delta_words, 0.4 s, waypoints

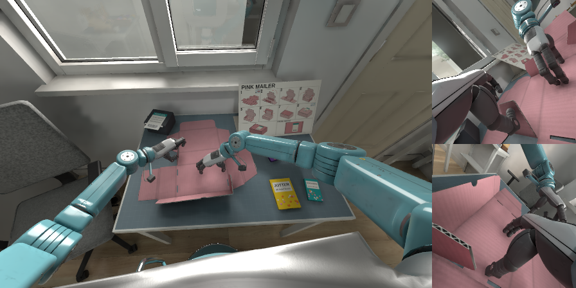R -17 637 333, -1 100 2, -100 -1 -6, 83, tips 15 -2 124, 21 96 125, 4 95 125. L -161 590 408, 39 84 38, -60 54 -59, 29, tips 20 -16 107, 16 -76 108, 6 -44 74. Base. Camera 654, 0 80 60, 100 0 0

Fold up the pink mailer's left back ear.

R right 4 down 13 near 3 tipnear 1 tipright 3 open 3t500500500i500500500m499507502 L right 33 down 35 away 7 tipnear 9 tipleft 9 open 1t497500500i500501500m500500500 B500500500
